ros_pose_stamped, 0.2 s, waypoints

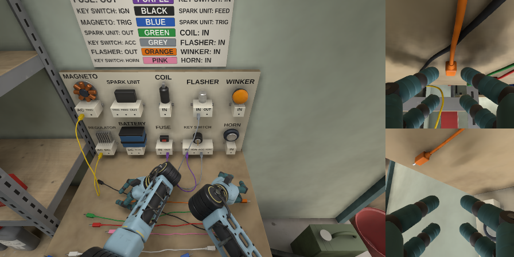R 498 -144 924, 61 -50 -62, 64 77 0, 23, tips 19 -19 131, 19 20 131, -19 19 131, -19 -20 131. L 487 256 851, -4 79 -61, -100 -4 0, 23, tips 18 20 131, 19 -20 131, -19 -20 131, -19 20 131. Base. Head 0 41. Camera 138 0 1500, 75 0 -66, 0 -100 0
right_pose: {position: {x: 0.4977, y: -0.1435, z: 0.9244}, orientation: {x: 0.304, y: 0.846, z: -0.149, w: 0.412}}
right_gripper: {position: 0.0227}
right_thumb: {thumb_x: 0.0186, thumb_y: -0.0193, thumb_z: 0.1314}
right_index: {index_x: 0.0186, index_y: 0.0196, index_z: 0.1314}
right_middle: {middle_x: -0.0186, middle_y: 0.0195, middle_z: 0.1310}
right_ring: {ring_x: -0.0186, ring_y: -0.0196, ring_z: 0.1313}
left_pose: {position: {x: 0.4872, y: 0.2557, z: 0.8507}, orientation: {x: -0.649, y: 0.621, z: 0.318, w: 0.303}}
left_gripper: {position: 0.0232}
left_thumb: {thumb_x: 0.0183, thumb_y: 0.0197, thumb_z: 0.1313}
left_index: {index_x: 0.0186, index_y: -0.0198, index_z: 0.1309}
left_middle: {middle_x: -0.0186, middle_y: -0.0200, middle_z: 0.1310}
left_ring: {ring_x: -0.0186, ring_y: 0.0199, ring_z: 0.1312}
base: {forward: 0.0000, left: 0.0000, turn_left: 0.000}
head: {pan: 0.001, tilt: 0.714}

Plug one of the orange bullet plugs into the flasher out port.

right_pose: {position: {x: 0.4975, y: -0.1435, z: 0.9245}, orientation: {x: 0.304, y: 0.846, z: -0.149, w: 0.412}}
right_gripper: {position: 0.0226}
right_middle: {middle_x: -0.0186, middle_y: 0.0198, middle_z: 0.1311}
right_ring: {ring_x: -0.0186, ring_y: -0.0199, ring_z: 0.1314}
left_pose: {position: {x: 0.4865, y: 0.2556, z: 0.8462}, orientation: {x: -0.650, y: 0.621, z: 0.318, w: 0.301}}
left_gripper: {position: 0.0233}
left_thumb: {thumb_x: 0.0183, thumb_y: 0.0199, thumb_z: 0.1307}
head: {pan: 0.003, tilt: 0.713}
